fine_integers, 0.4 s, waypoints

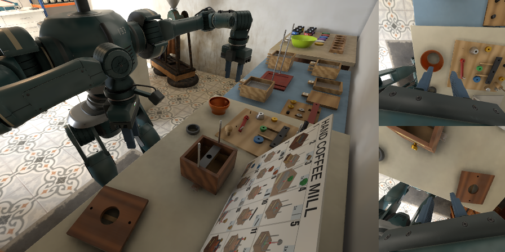R 362 -112 172, 0 -1 -100, 69 -72 1, 40. L 364 385 180, -1 0 -100, 100 -9 -1, 42. Base. Camera 737 -293 512, -53 58 -62, 74 67 -2
36225,-11202,17182,29080,11712,-43,3994,36379,38544,17989,-23158,-21164,136,4206,0,0,0

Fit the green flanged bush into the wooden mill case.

36259,-11190,17165,29073,11711,-58,3994,36376,38544,17991,-23164,-21172,115,4206,656,4301,-2096
